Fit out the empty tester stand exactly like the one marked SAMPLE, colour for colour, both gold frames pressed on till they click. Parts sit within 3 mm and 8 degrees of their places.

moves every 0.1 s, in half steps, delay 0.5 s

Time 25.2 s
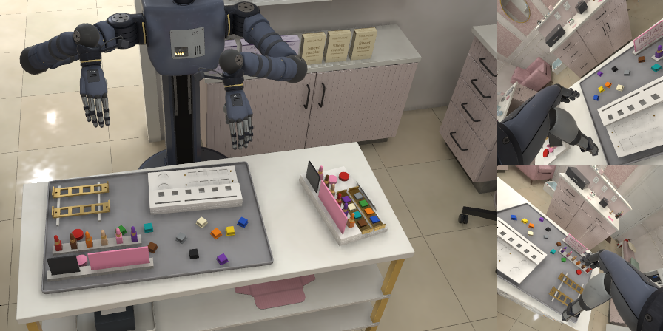C545 R405786588500600500525500403096t515488623i521606624m504606625r487607622l472604602e341783644 L503802586500600500475500597096t515512623i521394624m504394625r487393622l472396602e553790655

hold
L506494501
L518486504
L543480507
L570478508500498500500
L591478513
L605482516500498500500
L609486515
L609486515500498500500
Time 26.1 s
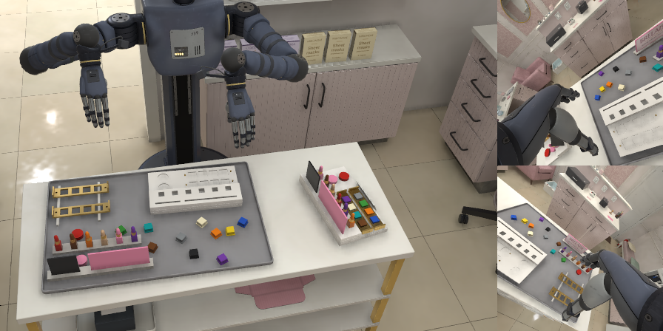C545 R405786588500600500525500403096t515488623i521606624m504606625r487607622l472604602e341783644 L507800586500600500475500597096t515512623i521394624m504394625r487393622l472396602e556789657

L609486515e549494549
L609488515500498500500e547490551
L609486515e539492547
L609488517500498500500
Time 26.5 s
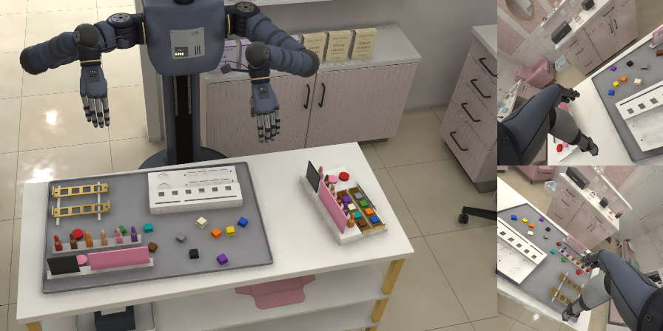C545 R405786588500600500525500403096t515488623i521606624m504606625r487607622l472604602e341783644 L529796589500600500474500596096t515512623i521394624m504394625r487393622l472396602e567789666

L609488517
L609488515500498500500
L601488513
L589490513500498498500
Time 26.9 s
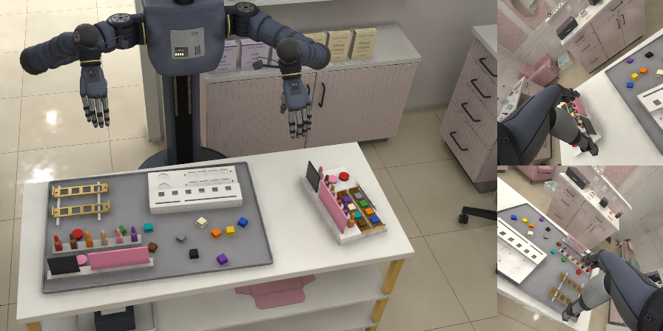C545 R405786588500600500525500403096t515488623i521606624m504606625r487607622l472604602e341783644 L552793592500600500472500596096t515512623i521394624m504394625r487393622l472396602e577788676

L569492510
L546494505498498500500
L524496503
hold
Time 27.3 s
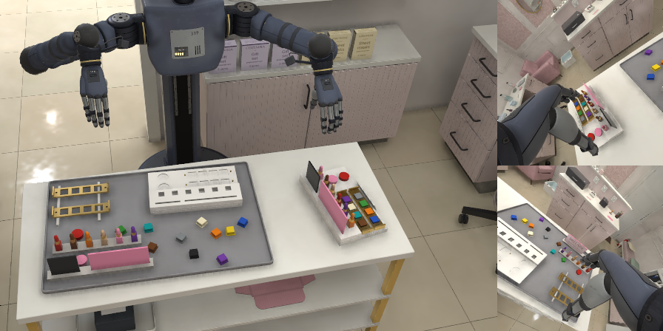C545 R405786588500600500525500403096t515488623i521606624m504606625r487607622l472604602e341783644 L575791595499600500471500596096t515512623i521394624m504394625r487393622l472396602e582787683

L500500500
hold
hold
R500494500 L500496500
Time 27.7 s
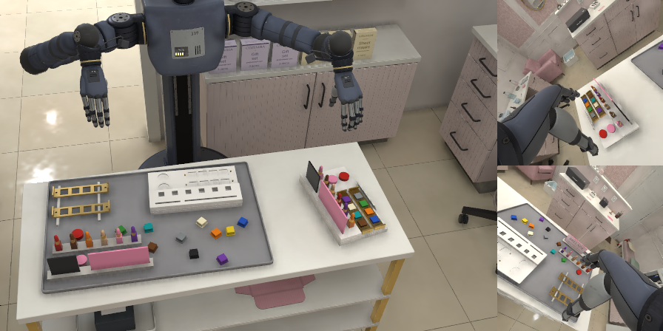C545 R405786588500600500525500403096t515488623i521606624m504606625r487607622l472604602e341783644 L586789596500600500470500595096t515512623i521394624m504394625r487393622l472396602e583786686

R500482500e500482500 L500482500e502478502
R500466502e500466500 L500466500e502462500
R500454502e500452500 L500452502e500452500
R500446502e502450498 L500446502e500448498
R500444500e503450496 L500442500e497448495
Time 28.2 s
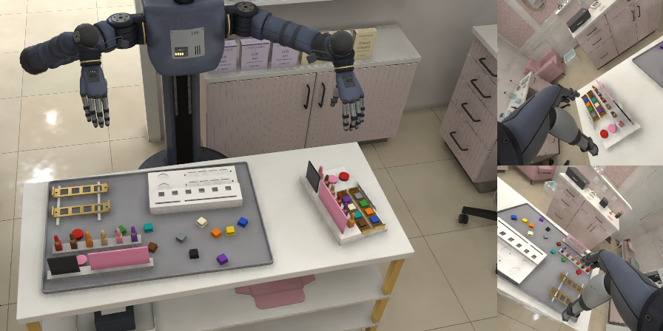C545 R405786588500600500525500403096t515488623i521606624m504606625r487607622l472604602e341783644 L586789596500600500470500595096t515512623i521394624m504394625r487393622l472396602e583786686

R500450500e502452498 L500448500e498452498
R500458500e500458500 L500460500e500458500
R500462500e500464500 L500464500e502464502
R500468500e498464502 L500470500e502466502
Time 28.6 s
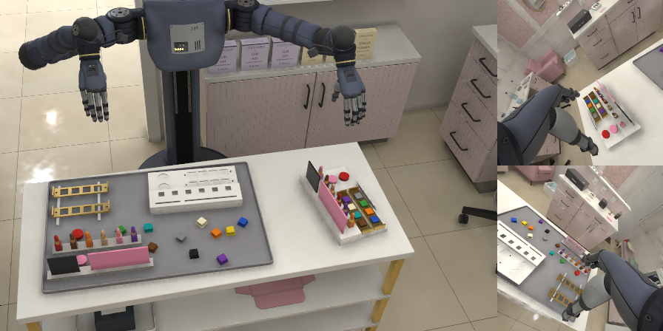C545 R405778588500600500525500403096t515488623i521606624m504606625r487607622l472604602e341773644 L586781597500600500470500595096t515512623i521394624m504394625r487393622l472396602e583776686

R500482500e495472505 L500482500e503476505
hold
hold
hold
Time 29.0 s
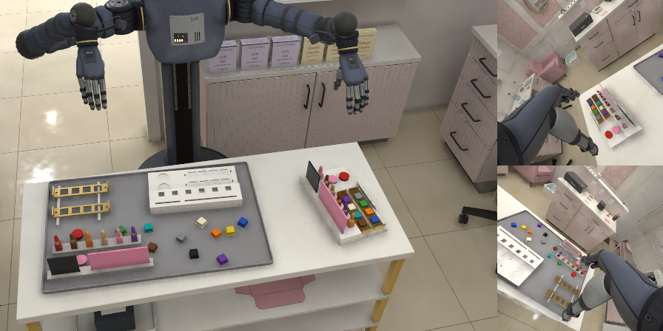C545 R405767588500600500525500403096t515488623i521606624m504606625r487607622l472604602e341764643 L587771596500600500470500595096t515512623i521394624m504394625r487393622l472396602e583767686

hold
hold
L500498502 B500500496
B500500485
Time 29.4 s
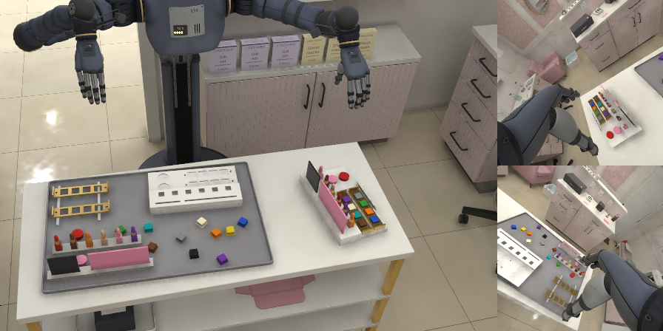C545 R405764588500600500525500403096t515488623i521606624m504606625r487607622l472604602e341761644 L587768597500600499470501595096t515512623i521394624m504394625r487393622l472396602e583764686

B500500470
R496500501 L495498497 B500500456
B500500445
R494500501 L492498498 B500500435
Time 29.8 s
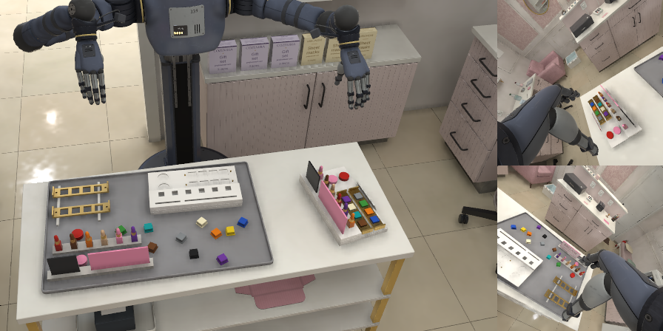C545 R405764588500600500525500403096t515488623i521606624m504606625r487607622l472604602e341761644 L586768596500600500470500595096t515512623i521394624m504394625r487393622l472396602e583764686

R496500501 B500500429
B500500427
B500500428
B500500431
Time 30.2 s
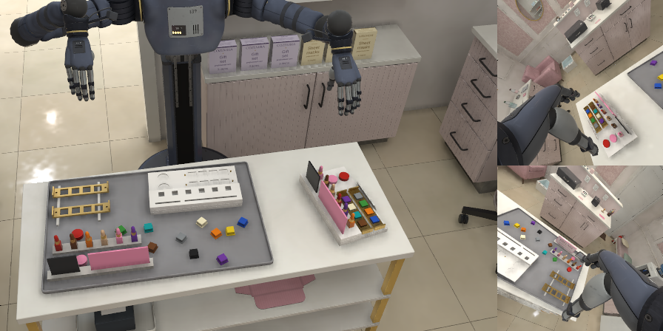C545 R392764593500600500515500401096t515488623i521606624m504606625r487607622l472604602e331761658 L573768584500600499480500598096t515512623i521394624m504394625r487393622l472396602e577764670

B500500437
B500500447
B500500459
R504498499 L504500501 B500500472
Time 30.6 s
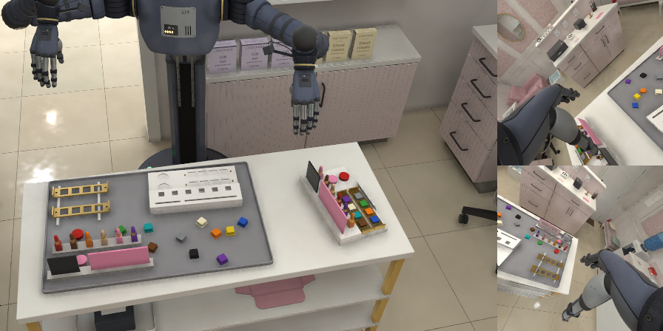C545 R364764609500600500494500400096t515488623i521606624m504606625r487607622l472604602e319761686 L539768562500600500501500600096t515512623i521394624m504394625r487393622l472396602e561764645

L506500499500500500500 B500500487
R505498497 L508500500 B506500497
B519500501
B534500501
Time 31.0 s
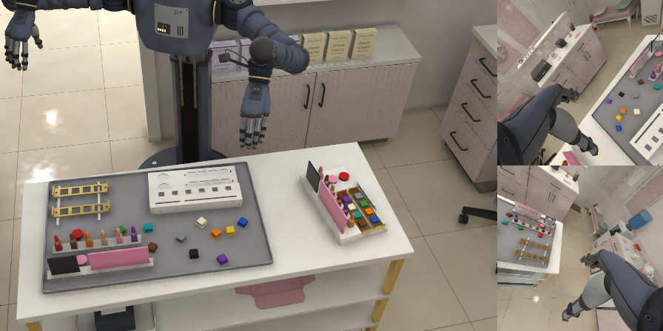C545 R344764627500600500477500403096t515488623i521606624m504606625r487607622l472604602e313761709 L507767549500600500518500598096t515512623i521394624m504394625r487393622l472396602e546764628

B546500501
B554500500
B558500500
B556500500
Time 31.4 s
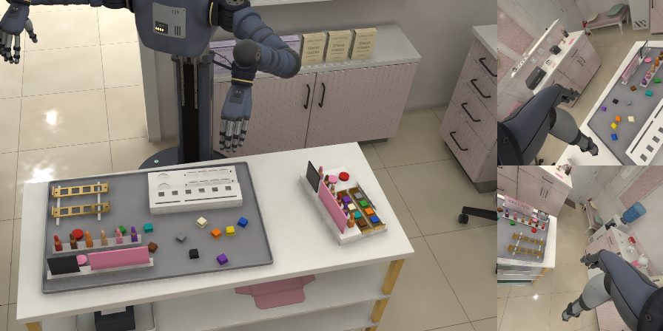C545 R340763630500600500473500404096t515488623i521606624m504606625r487607622l472604602e312761708 L501767547500600499522501598096t515512623i521394624m504394625r487393622l472396602e543764623

B550500500
B540500500
B526500500
B511500501
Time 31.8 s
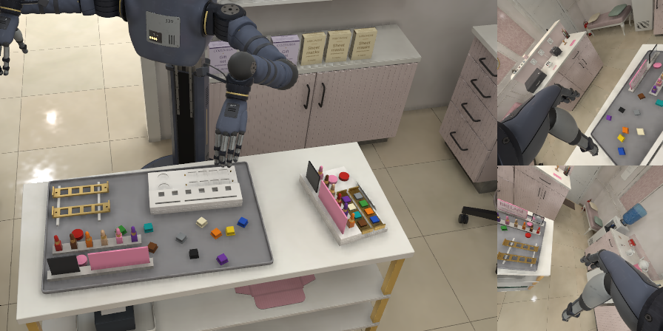C545 R334764609500600500473500404096t515488623i521606624m504606625r487607622l472604602e306761687 L495768526500600500522500598096t515512623i521394624m504394625r487393622l472396602e537764602

B502500508
B499500521
R505496505 B499500537
R506502493 L507504495 B500500550
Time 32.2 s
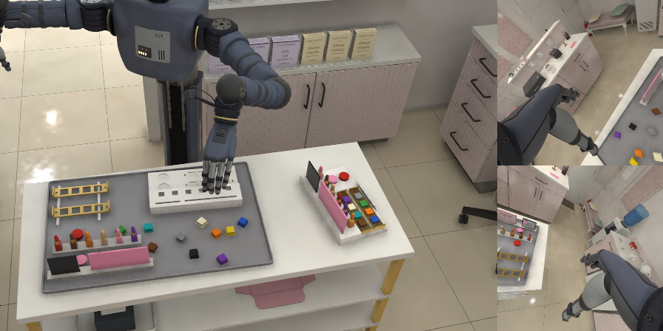C545 R329764589500600501473501404096t515488623i521606624m504606625r487607622l472604602e301761670 L490768506500600500522500598096t515512623i521394624m504394625r487393622l472396602e532764585

B500500561
L504504499 B500500568
R504496503 B500500572
B500500572
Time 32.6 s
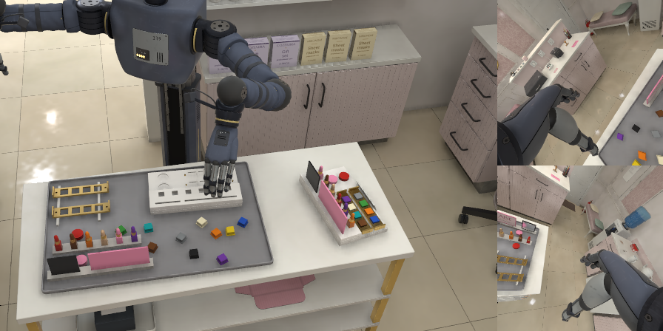C545 R333764586500600500477500403096t515488623i521606624m504606625r487607622l472604602e303761662 L497767509500600499518500598096t515512623i521394624m504394625r487393622l472396602e538764590

B500500570
B500500563
L498500498 B500500554
B500500541
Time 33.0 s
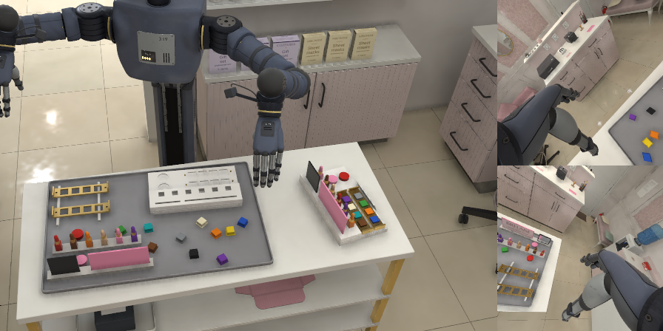C545 R354764566500600500495500400096t515488623i521606624m504606625r487607622l472604602e311761635 L530768521500600500500500600096t515512623i521394624m504394625r487393622l472396602e556764611

R495500503 B500500527
L496498499 B500500512
R494502501 L493498496
R494502499
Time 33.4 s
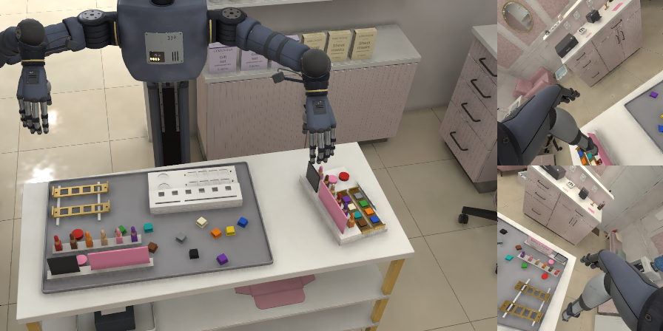C545 R381764551500600500515500401096t515488623i521606624m504606625r487607622l472604602e323761611 L562768543500600500480500598096t515512623i521394624m504394625r487393622l472396602e568764635

hold
hold
hold
hold
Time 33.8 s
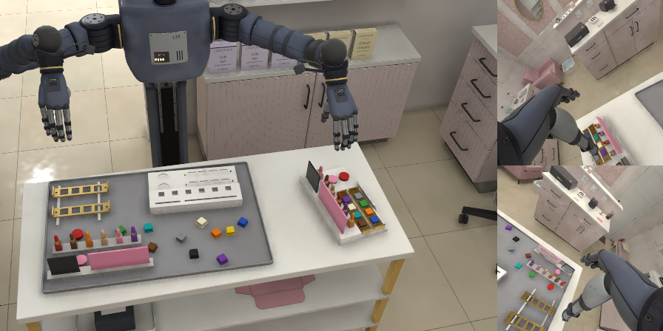C545 R390764548500600500522500403096t515488623i521606624m504606625r487607622l472604602e327761605 L572768552500600500473500596096t515512623i521394624m504394625r487393622l472396602e571764641

Li498500500m500512501r500507501l500501500
Li496500500m500543488r500533498l502518507
Li495500500m501558464r502561474l505549500
Lm502542455r502553453l507562474
